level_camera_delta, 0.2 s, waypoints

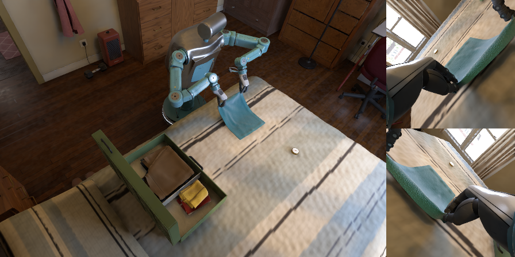R 294 1269 1217, 1 100 -1, 76 -2 -66, 1, tips 14 37 125, 20 53 126, 4 52 125. L 468 1270 1371, 1 100 -2, -49 2 87, 0, tips 18 -38 125, 23 -54 126, 4 -51 124. Base. Camera 1409, 6 79 61, 100 -7 0

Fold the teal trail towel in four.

R490520520498500497499t503520492i500486494m500494496 L490520520504500503500t499477491i497516493m500503498 B500500500
